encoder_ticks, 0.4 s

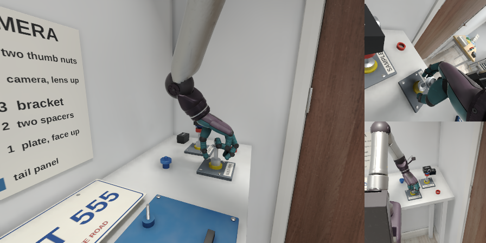R joints 4 52 -11 97 -24 58 145, 433 -179 49, 0 0 -100, -76 -65 0, 46, tips 15 16 124, 24 77 125, 6 78 125, -10 40 64, -21 39 59. Torso joints 771. Base. Camera 240 272 259, 56 -80 -22, -82 -58 1
2093,2638,1929,3153,1771,2704,3703,46,15,16,124,24,77,125,6,78,125,-10,40,64,-21,39,59,771,0,0,2048

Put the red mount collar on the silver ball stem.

2092,2541,1922,3172,1769,2770,3661,46,15,16,124,24,77,125,6,78,125,-10,40,66,-21,40,60,771,0,0,2048
